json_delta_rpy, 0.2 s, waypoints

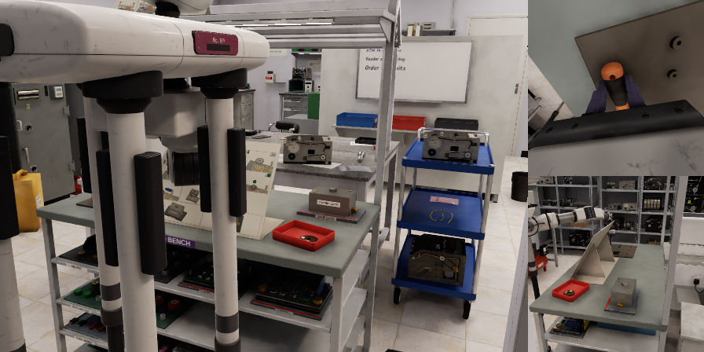R 553 592 29, 0 -1 -100, 100 -2 0, 32. Base. Camera -629 -561 514, 89 38 -25, 40 -92 1

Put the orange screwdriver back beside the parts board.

{"arm": {"position": {"x": 0.7, "y": 0.6, "z": -5.0}, "rotation": {"roll": 0.7, "pitch": 0.0, "yaw": 0.0}, "grip": 0.45}}
